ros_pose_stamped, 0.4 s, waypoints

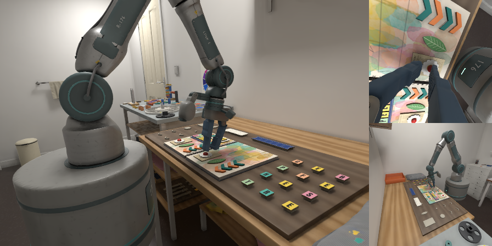R 380 72 59, -25 -8 -97, -92 -29 26, 20. Camera 186 -606 319, 17 96 -23, 98 -19 -7
pose: {position: {x: 0.3804, y: 0.0722, z: 0.0590}, orientation: {x: 0.799, y: -0.587, z: -0.077, w: 0.105}}
gripper: {position: 0.0205}

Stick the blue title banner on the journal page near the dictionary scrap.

pose: {position: {x: 0.5265, y: 0.0963, z: 0.0738}, orientation: {x: 0.801, y: -0.588, z: -0.068, w: 0.090}}
gripper: {position: 0.0457}
